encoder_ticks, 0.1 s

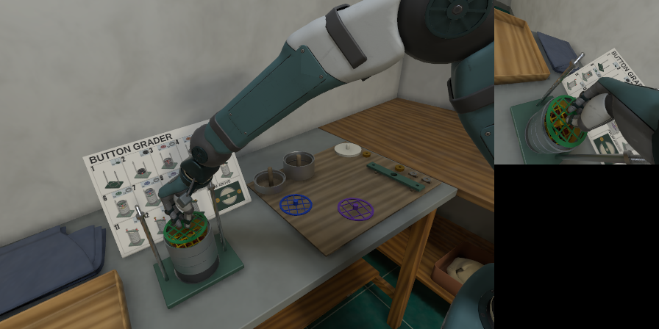R joints -15 27 101 15 1, 643 168 169, 1 2 -100, 97 23 1, 6, tips 15 35 124, 21 55 126, 4 57 125. Torso joints 592. Base. Camera 177 376 586, 63 -58 -51, -72 -68 -11
1882,2351,3195,2218,2063,6,15,35,124,21,55,126,4,57,125,592,0,0,2048

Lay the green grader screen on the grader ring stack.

1882,2356,3203,2200,2076,0,17,47,120,20,46,123,4,52,123,592,0,0,2048
